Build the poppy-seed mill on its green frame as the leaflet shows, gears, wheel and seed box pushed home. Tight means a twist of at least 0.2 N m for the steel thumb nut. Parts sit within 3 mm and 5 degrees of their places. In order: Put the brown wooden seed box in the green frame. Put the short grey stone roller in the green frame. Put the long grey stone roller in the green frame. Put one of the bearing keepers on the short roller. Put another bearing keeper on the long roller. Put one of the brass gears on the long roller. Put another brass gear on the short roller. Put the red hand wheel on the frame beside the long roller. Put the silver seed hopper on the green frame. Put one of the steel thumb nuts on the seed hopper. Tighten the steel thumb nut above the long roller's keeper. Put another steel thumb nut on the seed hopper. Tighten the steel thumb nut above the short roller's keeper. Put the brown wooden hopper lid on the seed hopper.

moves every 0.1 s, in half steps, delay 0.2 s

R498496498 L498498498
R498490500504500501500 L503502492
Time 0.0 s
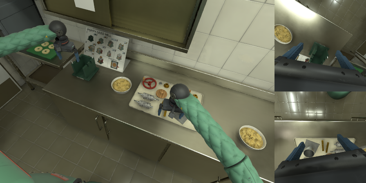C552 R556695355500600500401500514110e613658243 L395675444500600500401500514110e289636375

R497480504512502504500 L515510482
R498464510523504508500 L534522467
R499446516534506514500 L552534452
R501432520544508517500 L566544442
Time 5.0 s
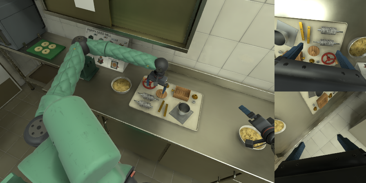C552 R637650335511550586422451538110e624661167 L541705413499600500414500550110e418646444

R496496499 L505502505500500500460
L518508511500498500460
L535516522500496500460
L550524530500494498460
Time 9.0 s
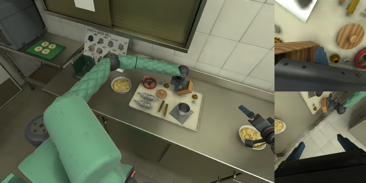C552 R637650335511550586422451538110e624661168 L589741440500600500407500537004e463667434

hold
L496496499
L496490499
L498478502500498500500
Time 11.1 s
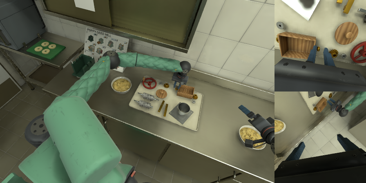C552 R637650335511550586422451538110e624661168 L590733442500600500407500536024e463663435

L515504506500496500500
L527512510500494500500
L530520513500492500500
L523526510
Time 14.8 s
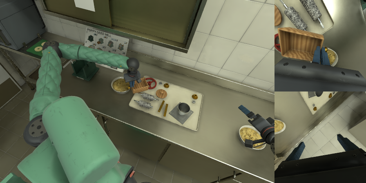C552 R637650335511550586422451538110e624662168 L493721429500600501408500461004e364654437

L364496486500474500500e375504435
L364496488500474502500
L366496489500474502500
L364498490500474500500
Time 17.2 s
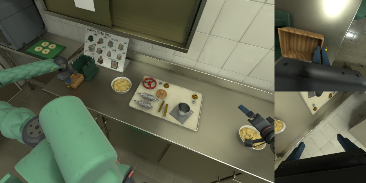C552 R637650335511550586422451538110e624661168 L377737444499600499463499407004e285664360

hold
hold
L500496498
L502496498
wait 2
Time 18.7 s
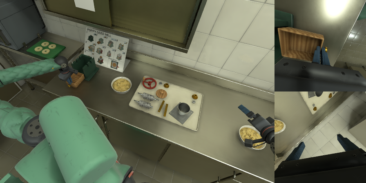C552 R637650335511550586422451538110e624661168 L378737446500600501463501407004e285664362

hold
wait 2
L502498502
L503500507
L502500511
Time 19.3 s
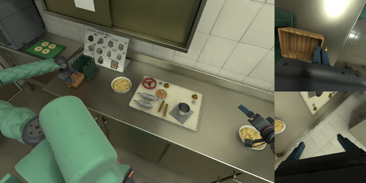C552 R637650335511550586422451538110e624661168 L378737446500600501463501407004e286664362

L502498511
L505496509
L505498509
hold
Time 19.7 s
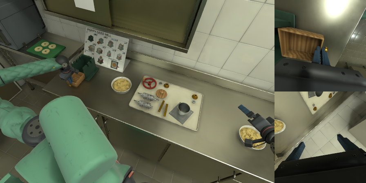C552 R637650335511550586422451538110e624661168 L379738449500600501463501407004e287664364

hold
hold
L503496509
L507496519
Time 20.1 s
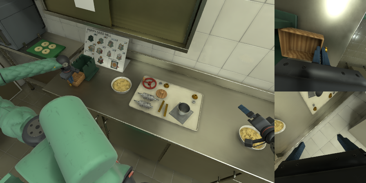C552 R637650335511550586422451538110e624661168 L379738450500600501463501407004e287663365

L515496535
L521496548
L522496554
L521496556502502498500
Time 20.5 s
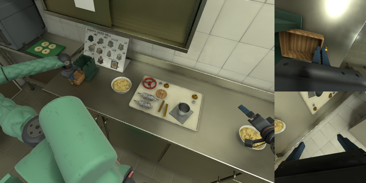C552 R637650335511550586422451538110e624661168 L381738455500600501463501407004e289663369

L521496556
L522496554
L522496552
L521496548
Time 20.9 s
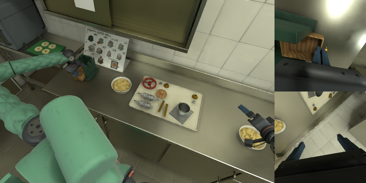C552 R637650335511550586422451538110e624661168 L387738469500600501462501407004e296662383

L514496537
L510496524
L506496513
L503496507
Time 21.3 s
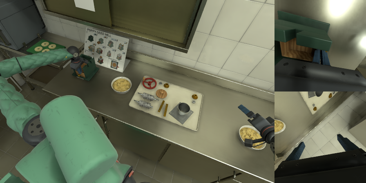C552 R637650335511550586422451538110e624661168 L390738477500600501462501407004e301661389

hold
hold
hold
L500498500500500500516
hold
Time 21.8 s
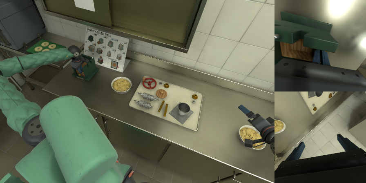C552 R637650335511550586422451538110e624661168 L390738478500600501463501407004e302661390

hold
L500496498
L499490496
L499482496
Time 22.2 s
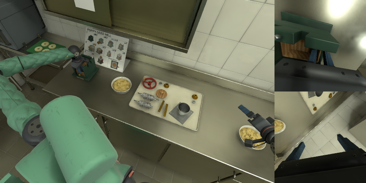C552 R637650335511550586422451538110e624661168 L391738479500600501463501407020e302661391

L496466487
L492448476
L489436458
L494434438
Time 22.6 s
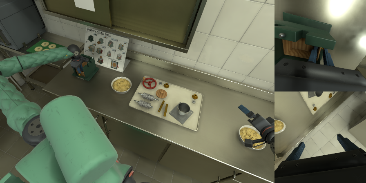C552 R637650335511550586422451538110e624661168 L390733477500600501463501407020e300661388

L512442425498500502500
L540460417495500503500
L568482418493500503540
L590498419494500501500
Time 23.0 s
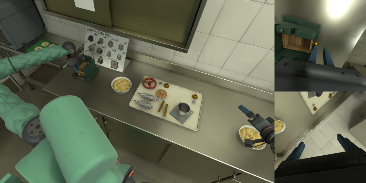C552 R636650335511550586422451538110e624661168 L391721464500600501463500407020e296661382

L606506420494500501500
L610510422493500503500
L613512425491500503500
L615512429492500501500
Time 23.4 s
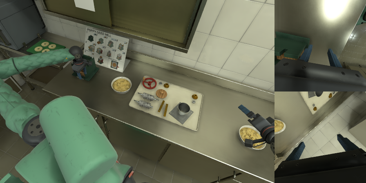C552 R637650335511550586422451538110e624661168 L411721447498600497463496407060e302660391

L618512432492500501500
L620512436494500501500
Re507498507 L621512441494500501500e606468596
L622512445494500501500e618460596
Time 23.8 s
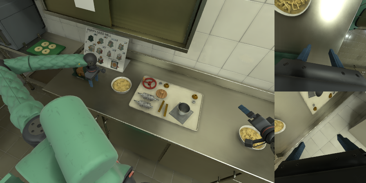C552 R637650335511550586422451538110e624661168 L435724432496600491463490408060e318662409

L630510446494500501500e632474596
Re505500505 L632512448491500503500e639494591
L626510458491500503500e637502579
L623508463494500501500e641500567
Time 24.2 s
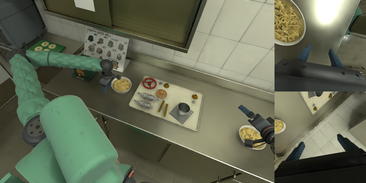C552 R637651335511550586422451538110e624663168 L462727421494599487463486408060e344657428

Re503498505 L623516465494500499500e643510557
L626510470494500499500e642512549
L628508472494500501500e649506542
L625516476494500501500
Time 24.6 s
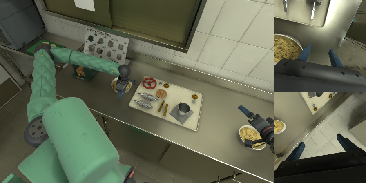C552 R637650335511550586422451538110e624661168 L489730413492598482463480409060e374657440

L612510482496500499500
L598514485496500499500
L577512490496500499500
L552512494
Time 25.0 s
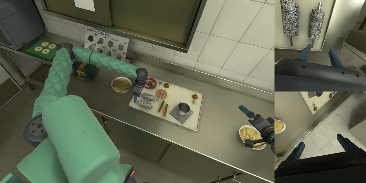C552 R637650335511550586422451538110e624661167 L515733408490597478464476410060e401660445

L529508497e544508501
L511504498e526500500
L500502500
hold
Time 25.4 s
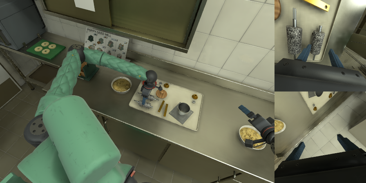C552 R637650335511550586422451538110e624661168 L526735406490597476464474410060e409661445

hold
hold
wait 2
L496498499
hold
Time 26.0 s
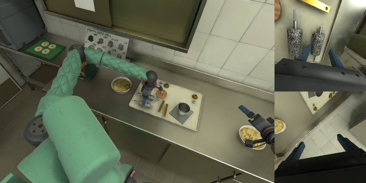C552 R637650335511550586422451538110e624661167 L526736406490597477464475410060e409661445

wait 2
L498506502
L500516502
L502530502
L502536502498498500500
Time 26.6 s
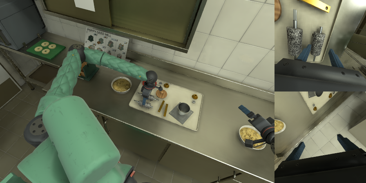C552 R637650335511550586422451538110e624661167 L526737407490597477464475410060e409662445

L500538498
L497532495500500500500
L497520495
L497510495500500500460
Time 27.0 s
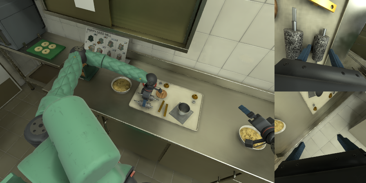C552 R637650335511550586422451538110e624661168 L526745407490596475465474410060e410667445

L496504497500500500460
L496502497500500500460
L498500500500500500460
L496500497500500500490
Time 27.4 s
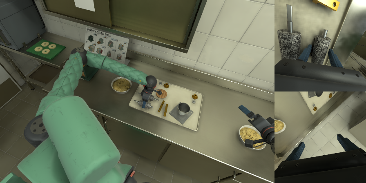C552 R637650335511550586422451538110e624661167 L526748406490596476464474410044e410668445

L496500497500500500490
L496500497500500500490
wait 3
L496492497
L496482499
L491464503502500498500
L482450511
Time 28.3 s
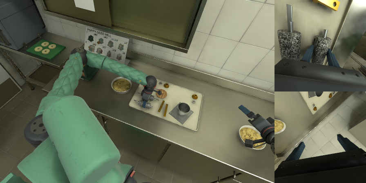C552 R637650335511550586422451538110e624661167 L526747406490596476464474410043e410668445

L457436528505500497500e458464499
L434434544509500497500e431462499
L418434556511500496500e412462492
Re507500509 L409438562513500496500e403466486
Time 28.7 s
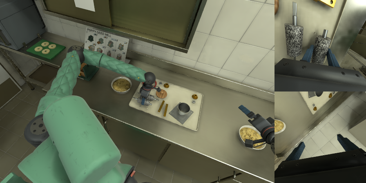C552 R637650335511550586422451538110e624661167 L520737411492597479464477410043e399660445

L404438568513500496500e396466481
Re509504509 L402444567513500496500e397476475
L402444569513500494500e396478469
L398452569515500496500e392488464
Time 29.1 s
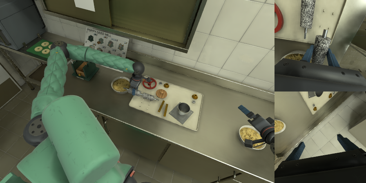C552 R637650335511550586422451538110e624660167 L501725424495599487463487408043e376653440

L400452569515500496500e401488462
L397458571515500494500e404492456
L395460574515500494500e404498452
L395466572515500494500e409502449
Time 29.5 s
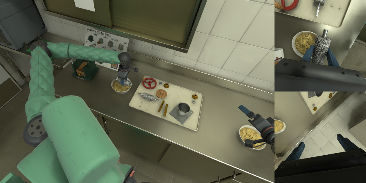C552 R637650335511550586422451538110e624661167 L480715439499600498463498407043e351650431

L395470572515500494500e412504445
Re507498509 L393476572515500494500e418512444
L393478574515500494500e422512443
L391482576515500494500e432510444
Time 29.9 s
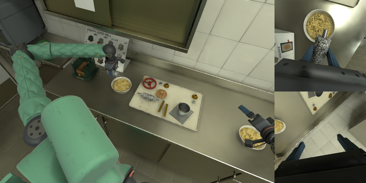C552 R637650335511550586422451538110e624662168 L458709455504600509463510408043e331652419

L393490574515500496500
L395494574515500494500
L393500574515500494500
L393502572515500494500
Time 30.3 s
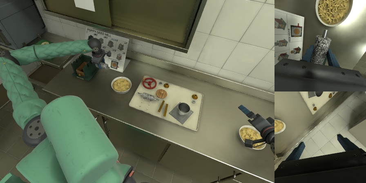C552 R637650335511550586422451538110e624661167 L435707472508598520463521409043e315655405

L397508571515498494500
L402512567515498494500
L411514561515500496500
L429516549513500496500
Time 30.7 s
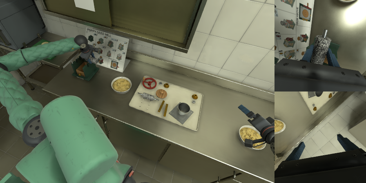C552 R637650335511550586422451538110e624661168 L413709488512595530465532412043e304659394

L447516538509500497500
L464512525507500497500
L482506511
L493500503
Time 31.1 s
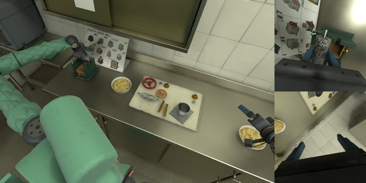C552 R636650335511550586422451538110e624661168 L399714498515592536466539415043e300660389

L500498498
hold
hold
hold
